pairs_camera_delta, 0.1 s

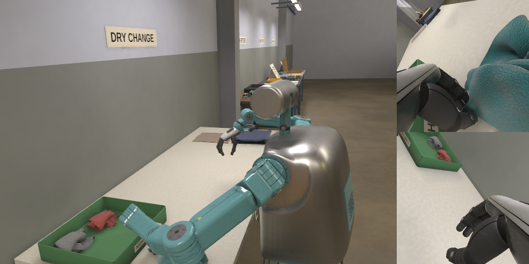R 152 110 1614, 0 97 25, -100 2 -8, 32, tips 16 23 124, 21 70 125, 4 71 126. L -157 441 1164, 5 96 28, -35 28 -89, 13, tips 16 -30 124, 21 -59 126, 4 -57 125. Base. Camera 1539, -5 -96 -26

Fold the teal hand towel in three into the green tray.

R: position x=+0 y=+0 z=+0 grip=+1 thumb thumb_x=+0 thumb_y=+0 thumb_z=+0 index index_x=+0 index_y=+1 index_z=+0 middle middle_x=+0 middle_y=+0 middle_z=+0 | L: position x=+0 y=+2 z=+0 rotation rx=+0.0 ry=+0.1 rz=+0.0 grip=-9 thumb thumb_x=-1 thumb_y=-5 thumb_z=+0 index index_x=+0 index_y=+6 index_z=+0 middle middle_x=+0 middle_y=+5 middle_z=+0
